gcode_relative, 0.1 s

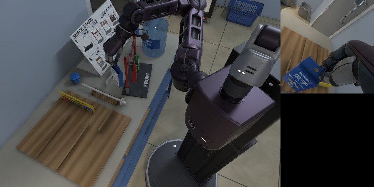R 236 -395 385, 6 -7 -100, 98 17 5, 0, tips 13 35 105, 20 45 105, 6 44 105, -8 36 47, -18 35 43. Base. Camera 438 131 962, -30 -49 -82, -85 52 0

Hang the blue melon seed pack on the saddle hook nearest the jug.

G91 G1 X-1.0 Y0.0 Z0.2
M100 (base) -17.2 -2.1 0.0
